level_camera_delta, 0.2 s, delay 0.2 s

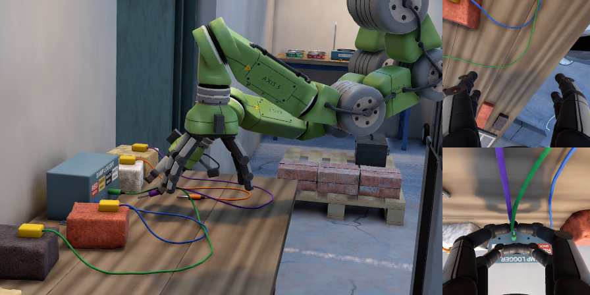R -136 451 1510, -64 76 8, -13 0 -99, 7, tips 19 -15 131, 18 9 131, -18 5 132, -18 -5 131. L -10 350 1205, -2 100 1, 95 2 32, 126, tips 18 74 147, 18 -74 147, -18 -74 147, -18 74 147. Base. Camera 516, 1 23 97, 100 -4 0

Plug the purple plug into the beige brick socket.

R448520466500493498493t500512493i500483489m500482488r500517489 L499501499 B500500500
